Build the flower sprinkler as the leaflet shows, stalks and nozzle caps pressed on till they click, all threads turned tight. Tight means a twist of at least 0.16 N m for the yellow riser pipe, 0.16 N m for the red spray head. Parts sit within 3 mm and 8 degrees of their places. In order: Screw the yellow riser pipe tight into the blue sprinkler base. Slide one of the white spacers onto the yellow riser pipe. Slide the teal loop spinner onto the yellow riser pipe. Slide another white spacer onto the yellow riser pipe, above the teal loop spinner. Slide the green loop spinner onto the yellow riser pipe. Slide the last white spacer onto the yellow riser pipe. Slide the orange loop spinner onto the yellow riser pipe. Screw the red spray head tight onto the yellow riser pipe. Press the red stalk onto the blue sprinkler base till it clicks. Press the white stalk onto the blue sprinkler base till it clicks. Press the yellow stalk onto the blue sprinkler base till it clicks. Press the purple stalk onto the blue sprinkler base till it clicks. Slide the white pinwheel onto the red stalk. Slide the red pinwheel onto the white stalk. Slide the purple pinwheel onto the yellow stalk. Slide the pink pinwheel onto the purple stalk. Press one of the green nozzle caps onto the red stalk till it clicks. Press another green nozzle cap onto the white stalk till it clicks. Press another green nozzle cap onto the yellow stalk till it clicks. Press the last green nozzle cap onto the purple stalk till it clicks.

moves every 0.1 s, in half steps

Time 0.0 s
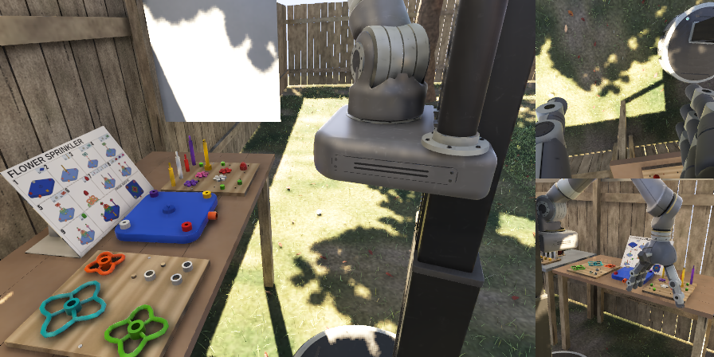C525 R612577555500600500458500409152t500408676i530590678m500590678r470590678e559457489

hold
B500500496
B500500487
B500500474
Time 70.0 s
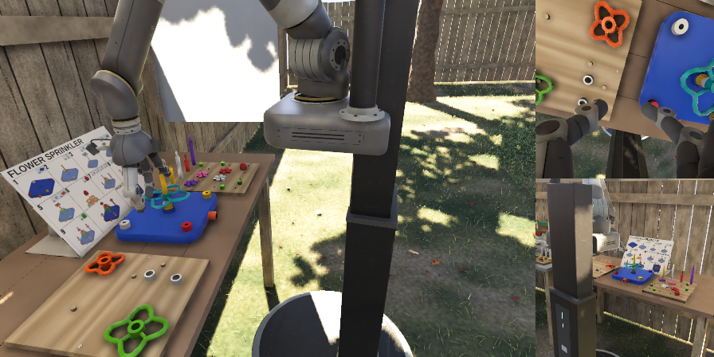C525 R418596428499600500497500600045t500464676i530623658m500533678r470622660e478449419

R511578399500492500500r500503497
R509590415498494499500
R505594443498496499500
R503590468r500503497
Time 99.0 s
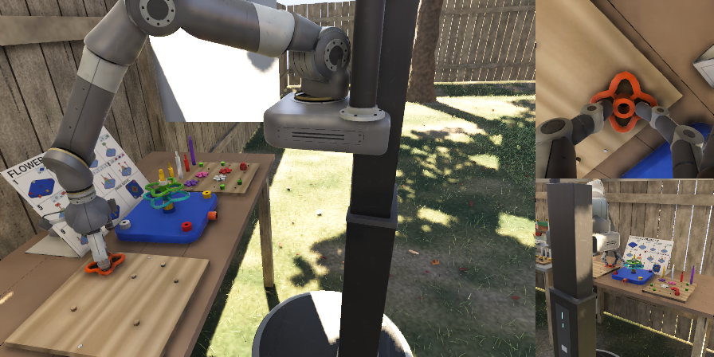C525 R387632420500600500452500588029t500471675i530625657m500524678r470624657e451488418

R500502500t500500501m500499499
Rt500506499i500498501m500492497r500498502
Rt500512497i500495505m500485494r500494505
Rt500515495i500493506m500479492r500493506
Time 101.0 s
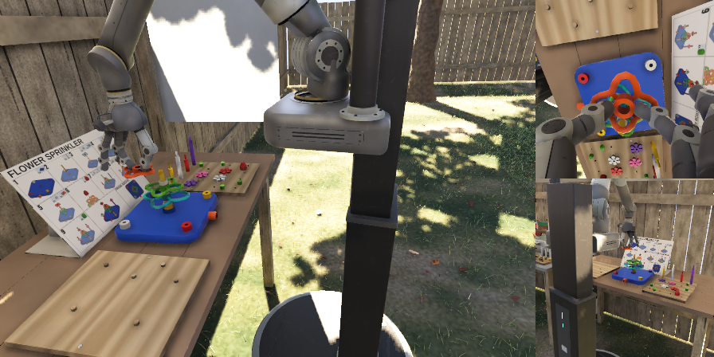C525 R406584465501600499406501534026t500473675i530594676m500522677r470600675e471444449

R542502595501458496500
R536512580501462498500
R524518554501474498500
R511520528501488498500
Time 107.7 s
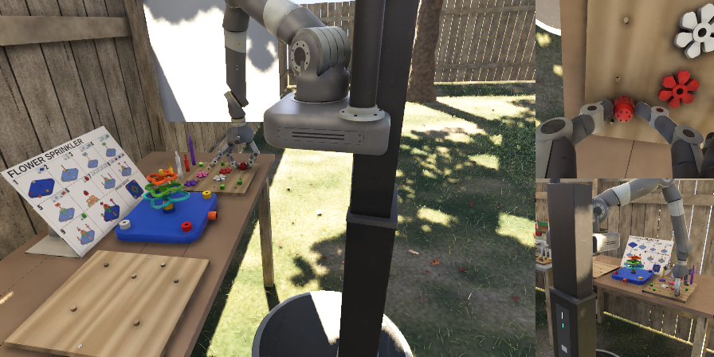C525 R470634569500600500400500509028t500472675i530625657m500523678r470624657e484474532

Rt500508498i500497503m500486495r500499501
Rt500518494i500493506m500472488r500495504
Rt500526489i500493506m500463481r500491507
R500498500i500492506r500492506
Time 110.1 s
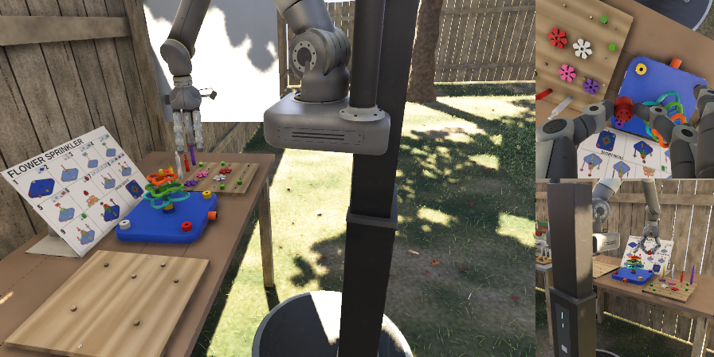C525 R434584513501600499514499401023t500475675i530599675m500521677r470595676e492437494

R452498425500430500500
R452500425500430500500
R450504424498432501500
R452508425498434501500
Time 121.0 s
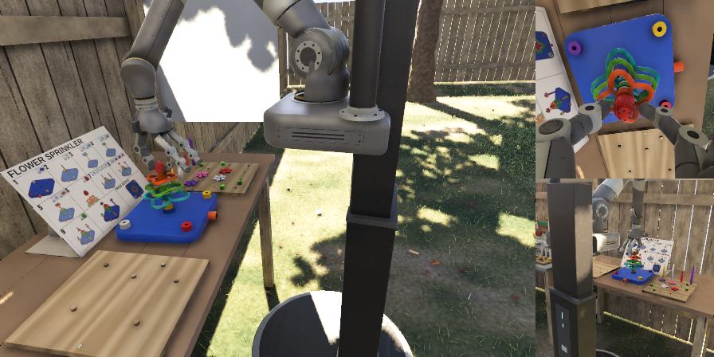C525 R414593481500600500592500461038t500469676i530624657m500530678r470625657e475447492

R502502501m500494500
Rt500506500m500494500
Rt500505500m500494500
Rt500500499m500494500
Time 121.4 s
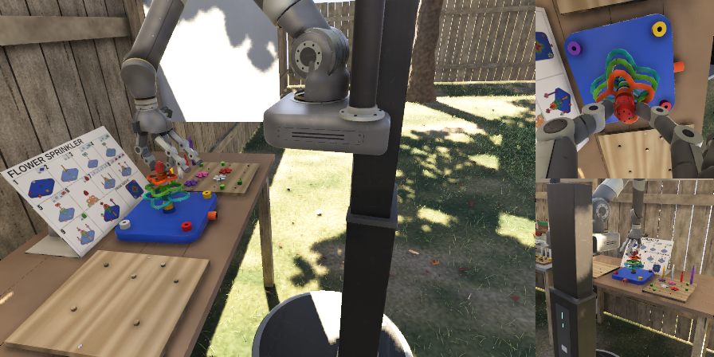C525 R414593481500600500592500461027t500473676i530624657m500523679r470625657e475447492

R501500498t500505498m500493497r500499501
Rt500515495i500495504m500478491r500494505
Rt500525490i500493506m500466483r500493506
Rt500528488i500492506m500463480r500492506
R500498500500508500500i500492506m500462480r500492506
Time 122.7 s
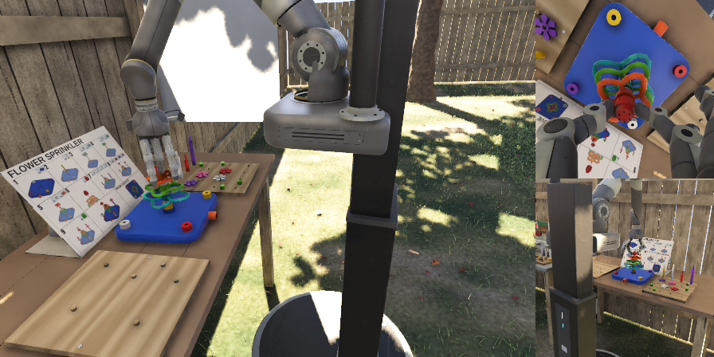C525 R414594480500600500537501407023t500475675i530599674m500521678r470599675e473446484

R501498498498568499500i500495503r500498501
R501498498498598499500e494494461
R500498500500612500500
R499498498500614500500
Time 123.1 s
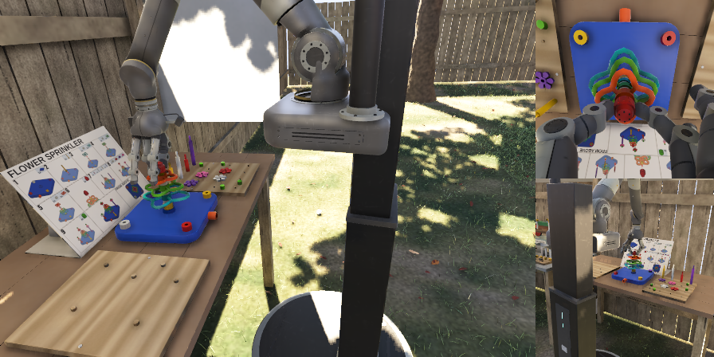C525 R414594481500600500470500404023t500475675i530595676m500521678r470597676e472445477

R500498500500614500500
R500498500500614500500
R498498499500616500500
R500498500500616500500
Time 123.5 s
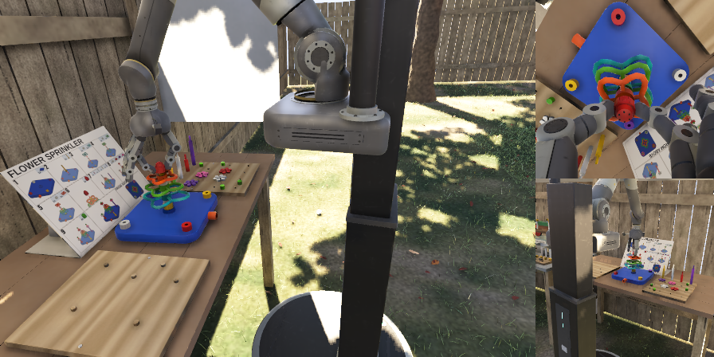C525 R414594481500600500412500453023t500476675i530595676m500521678r470597676e470445468

R500498500500614500500
R500498500500614500500
R500498500500614500500
R499498502500616500500
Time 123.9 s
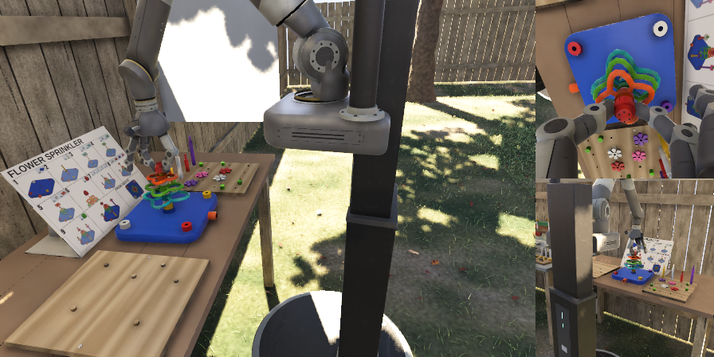C525 R414594481501600500413501549023t500476675i530595676m500521678r470597676e468446459

R499498502502614501500e494510446
R500498500502614501500
R500498500502614501500
R502498501502614501500
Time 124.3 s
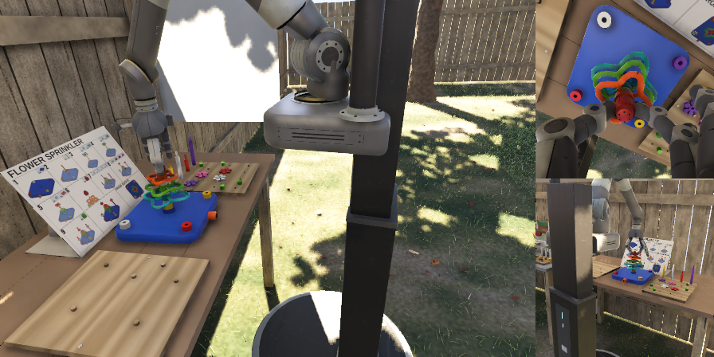C525 R414594481500600500484500599023t500476675i530595676m500521678r470597676e467449447

R502498501502614501500
R502498501500616500500
R502498501500614500500
R502498501502614501500
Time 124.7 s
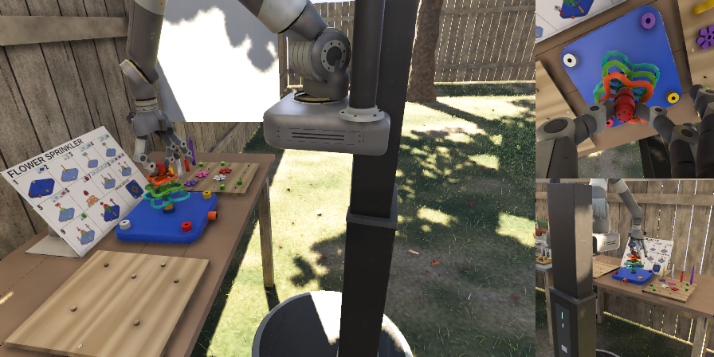C525 R414594481500600499567500574023t500476675i530595676m500521678r470597676e465453436

R502498501502616501500
R500498500500614500500e493540436
R500498500500614500500
R500498500501614498500
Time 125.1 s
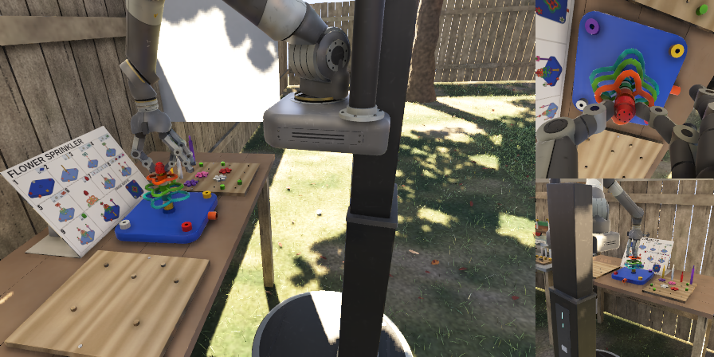C525 R414594481500600500600500494023t500476675i530595676m500521678r470597676e463462423

R501498498501614498500
R500498500500610500500
R500498500500570500500
R500498500500524500500
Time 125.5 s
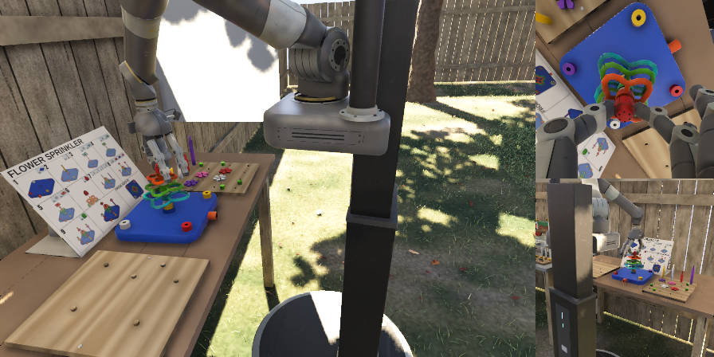C525 R414594480500600500569500428023t500476675i530595676m500521678r470597676e462472413

hold
hold
R501496498t500514495m500477491
Rt500501500m500498500
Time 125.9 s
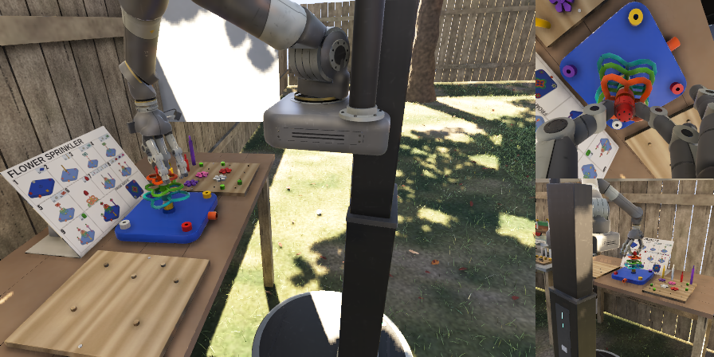C525 R414594480500600500568500427023t500475675i530595676m500522678r470597676e462472413

R502496501t500499500m500501500
R500496500500492500500t500498500m500502500
R502498501500454500500t500497499m500503499
R501500502500412500500t500495499i500507497m500505499r500506497
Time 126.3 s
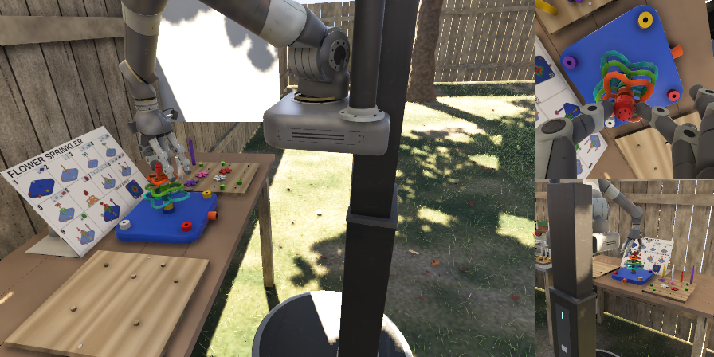C525 R414594480500600500584500446030t500472675i530595676m500525678r470597676e463469415

R501500502500390500500t500494500i500517491m500505500r500516491
R501498502500386500500t500497500i500523486r500521487
R500498500500384500500i500520487r500517488
R500500500500386500500t500500501i500513490r500510491
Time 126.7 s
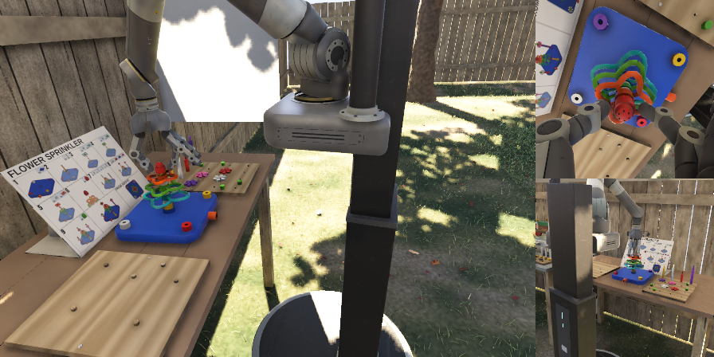C525 R414594481500600500598500521038t500468675i530617664m500529678r470617664e464459426

R499500502500386500500i500507494r500508493
R499500502500386500500i500504496r500505496
R500498500500386500500i500505496
R500498500500386500500r500504496
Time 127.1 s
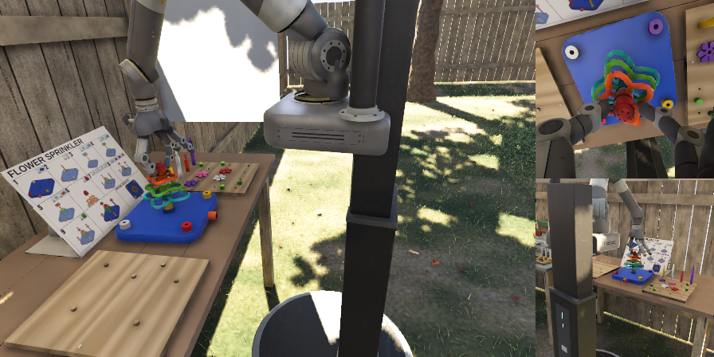C525 R414594481500600500535500594038t500468676i530623659m500529678r470623659e466452439

R500500500500386500500r500502498
R500500500500386500500i500501499
R500500500500386500500
R500498500498386499500
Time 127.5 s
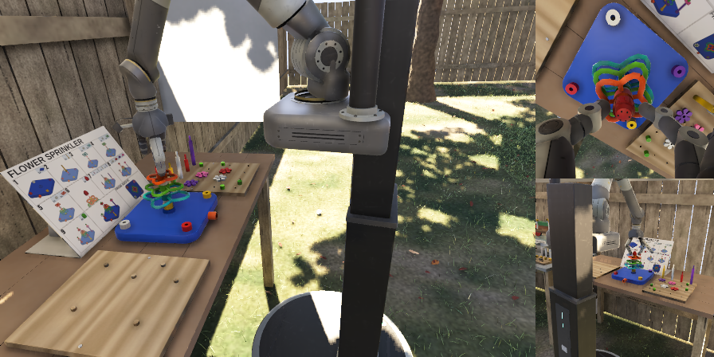C525 R414594481500600500449500586038t500468676i530625657m500529678r470624657e467447450

R500498500499384498500
R500500500500386500500
R501500498500386500500
R500500500500386500500
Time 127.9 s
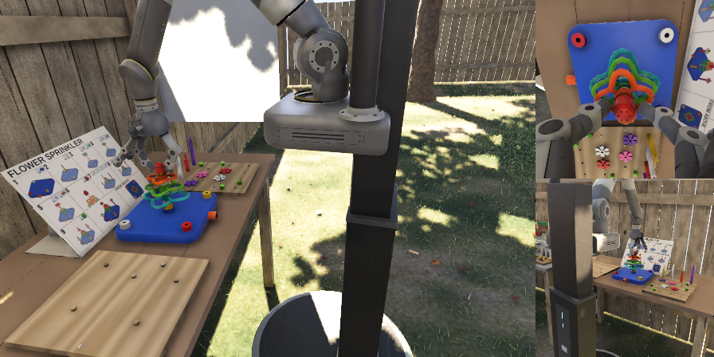C525 R414594481500600500401500513038t500468676i530625657m500529678r470624657e469445461

R500500500500386500500
R500500500498386499500
R501500498498386499500e506498539
R502500501500386500500
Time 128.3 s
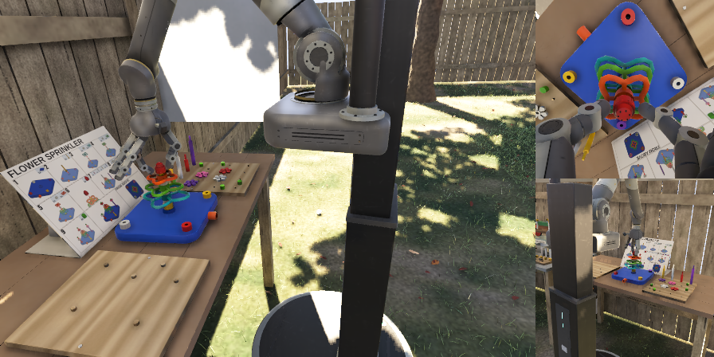C525 R413594481500600500420500440038t500468676i530625657m500529678r470624657e471444471

R502500501500386500500
R500500500500386500500
R500500500500386500500
R502500501500386500500
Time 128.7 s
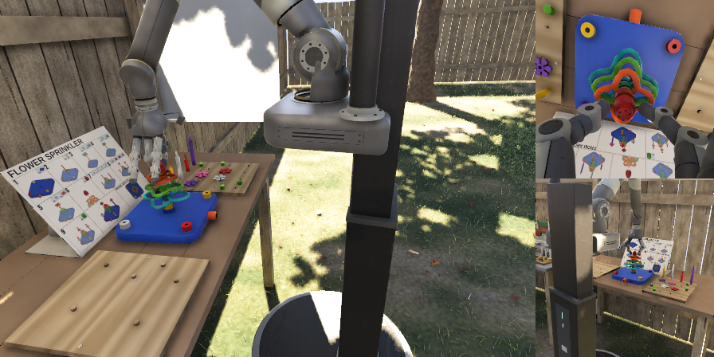C525 R414594480500600500508500400038t500468676i530625657m500529678r470624657e472445480

R502500501500386500500
R502500501500388500500
R500500500500386500500
R500500500500392500500e505510535
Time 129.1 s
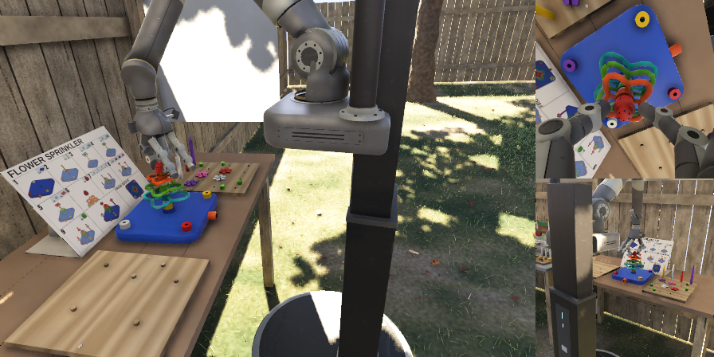C525 R414594481500600500582500443038t500468676i530625657m500529678r470624657e474447489

R500500500500430500500
hold
R502500501500498500500
hold
Rt500504500m500497500
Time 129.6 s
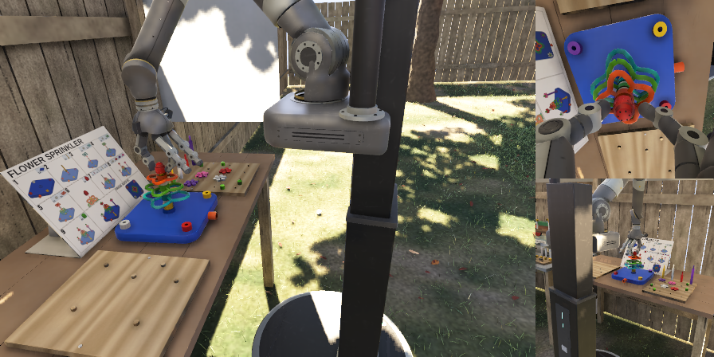C525 R414594481500600500592500462038t500468676i530625657m500529678r470624657e475447492

R500500500t500506500m500495500
R500502500m500495500
Rt500506500m500495500
Rt500501500m500495500
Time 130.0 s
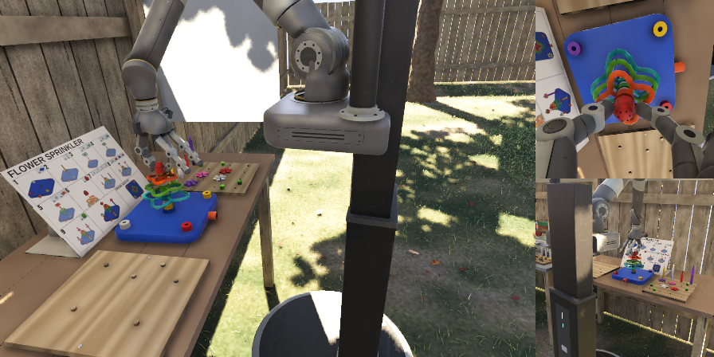C525 R414594481500600500592500461028t500473676i530625657m500524678r470624657e475447492

Rm500499500
R500500500500506500500t500510496i500497502m500487495r500498502
R500502500500544500500t500520492i500494505m500473488r500493506
R500502500500590500500t500528488i500493506m500462480
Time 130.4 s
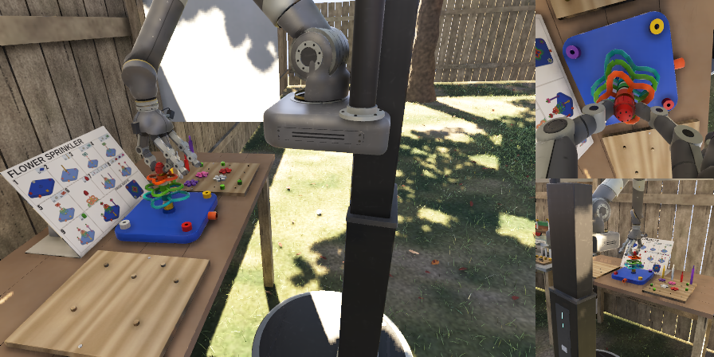C525 R414594481500600500589500455025t500474676i530623659m500522678r470624658e474447491

R501500498500612500500i500492506r500492506
R501500498500614500500i500492506r500492506
R501500498500614500500i500492506r500492506
R498498499500616500500t500525489i500492505r500492505e492494454
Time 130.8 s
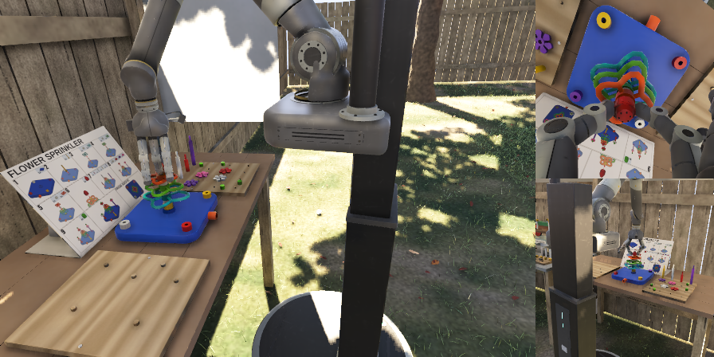C525 R414594481500600500515500401023t500476675i530613667m500522677r470612667e472445482

R498498499500616500500i500492505r500492505
R498500499500614500500i500492505r500492505
R498500499500614500500i500492505r500492505
R498498499500614500500i500492504
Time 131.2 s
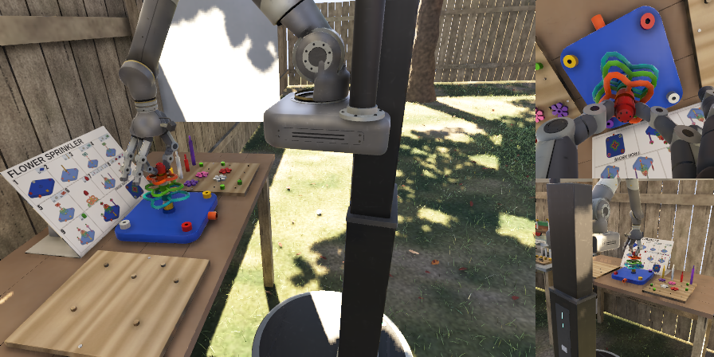C525 R414594481500600500432500426023t500476675i530603673m500522677r470603673e471445473

R499500502500616500500
R499500502500614500500
R499498502500614500500i500497501e493504450
R499500502500614500500
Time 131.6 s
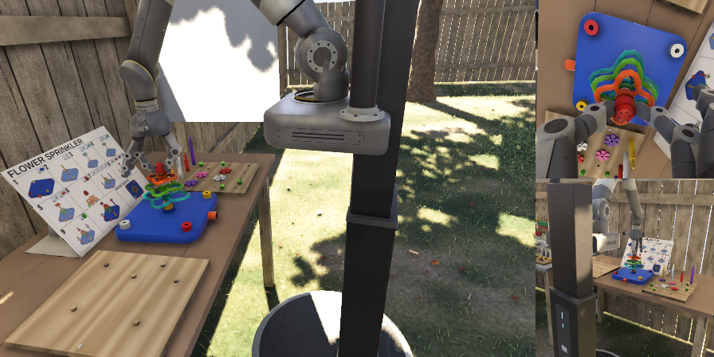C525 R414594481500600500400500507023t500476675i530597675m500522677r470600675e469445463

R499500502502614501500
R499500502502616501500
R499500502500616500500
R501500502500614500500
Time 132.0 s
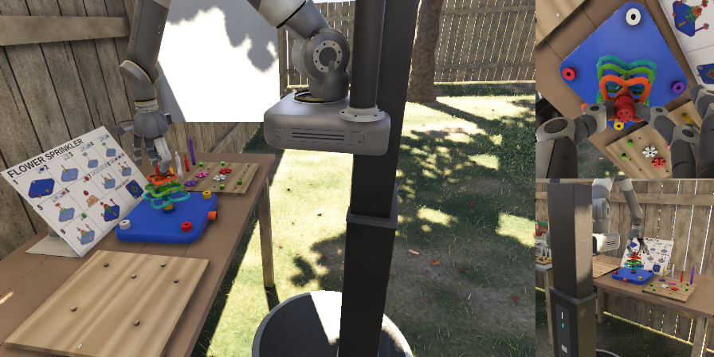C525 R414595481500600500443500582023t500476675i530595676m500522677r470600675e467447453

R501500502502614501500
R501500502502614501500
R501500502500614500500
R501500502500616500500
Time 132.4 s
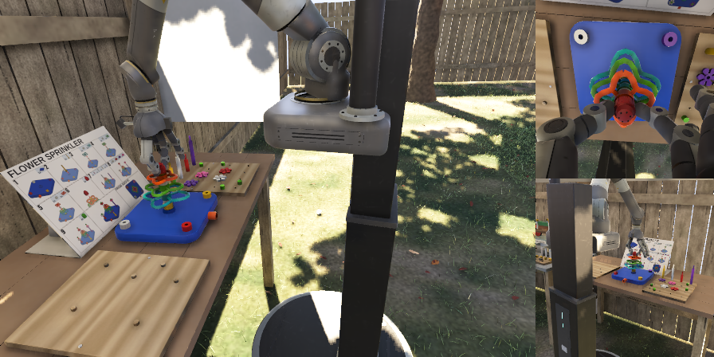C525 R414595481500600500517500599023t500476675i530595676m500522677r470600675e465451442

R502500501500614500500
R502500501502614501500
R502500501501614498500
R502500501501614498500e490542437
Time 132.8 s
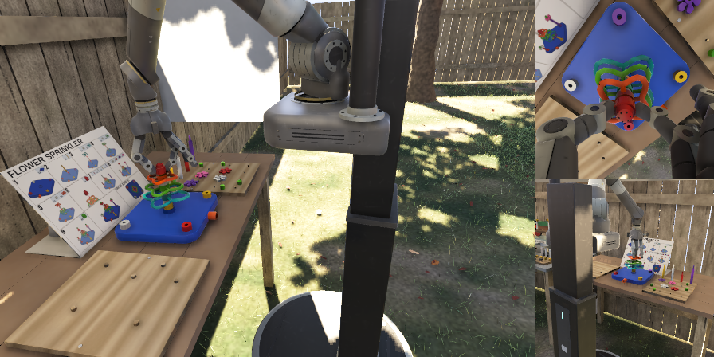C525 R414595481500600500592500538023t500476675i530595676m500522677r470599675e464457430

R502500501500616500500
R502500499502614501500
R502500501500612500500
R500500500500608500500
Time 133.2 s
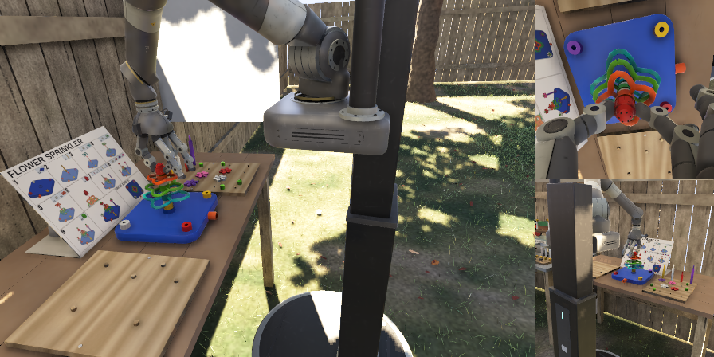C525 R414595481500600500593500463023t500476675i530595676m500522677r470599675e462467417

R500500500500572500500
R501498498500526500500
hold
hold
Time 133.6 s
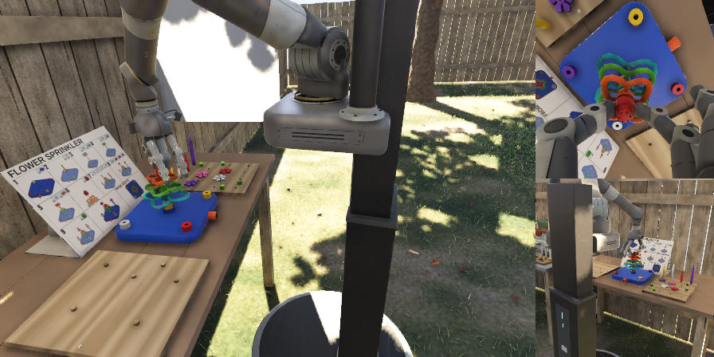C525 R414595481500600500568500427023t500476675i530595676m500522677r470599675e462472413

Rt500515495m500476491
R500496500t500503499m500496499
Rt500499500m500501500
R500498500500492500500t500498500m500502500
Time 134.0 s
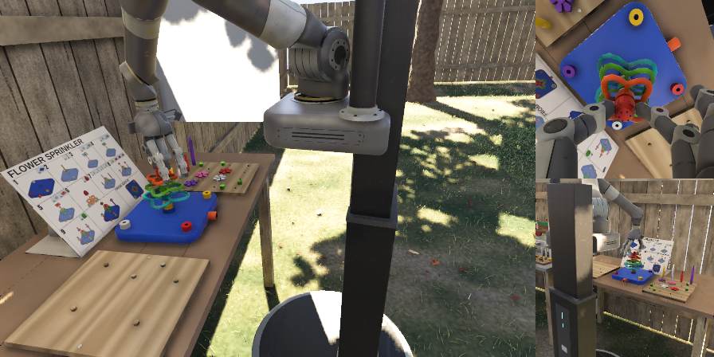C525 R414595481500600500569500427026t500474675i530595676m500524678r470599675e462472413

R502498501500452500500t500497499m500503499
R502500501500410500500t500496499m500503499
R501500502500392500500
R499500502500388500500t500498500
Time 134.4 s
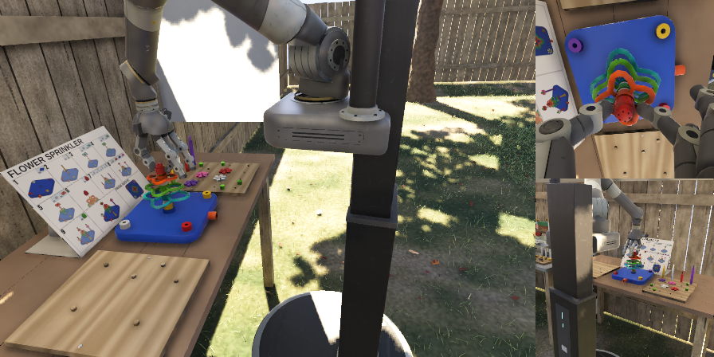C525 R414595481500600500597500477033t500471675i530595676m500527677r470599675e463464420

R500498500500388500500i500514493m500502501r500512492
R499498502500388500500t500498501i500520489r500518488
R501500502500388500500i500520488m500502501r500519487
R500500500500390500500i500515489r500514490
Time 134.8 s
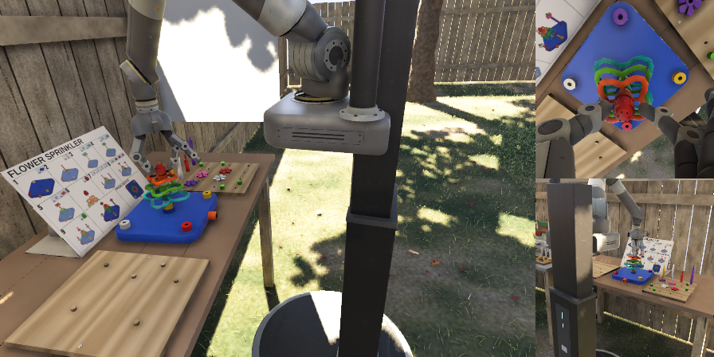C525 R414595481500600500580500560037t500469675i530613666m500529678r470615665e464455433

R500498500500390500500i500510492r500508493
R500498500500388500500i500507494r500504496
R500500500500388500500r500503497
R498500499500390500500i500502498
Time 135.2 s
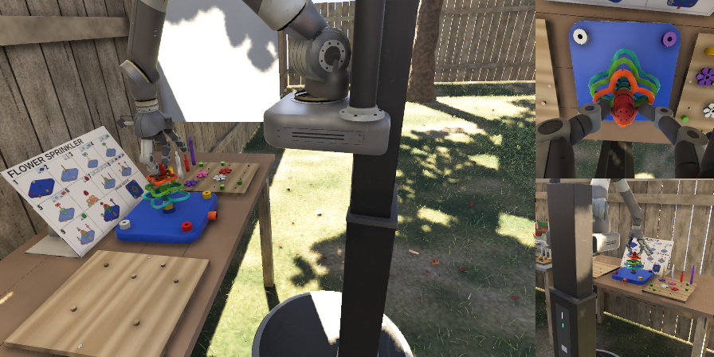C525 R414595481500600500517500599038t500469676i530623659m500529678r470623658e466450444

R500500500500390500500
R500498500498390499500i500501499
R500500500499388498500
R500500500500388500500
